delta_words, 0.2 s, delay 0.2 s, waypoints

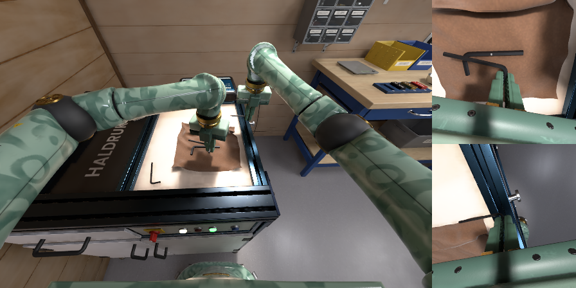R 130 365 466, -1 100 1, 100 1 -7, 4. L -20 387 321, 0 100 0, 96 0 -29, 5. Base. Head 0 49. Camera 1327, 0 75 66, 100 0 0

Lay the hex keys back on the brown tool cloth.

R right 6 up 1 near 2 tipaway 0 open 2 L right 25 down 1 away 2 ccw 8 close 5 B500500500 E500500
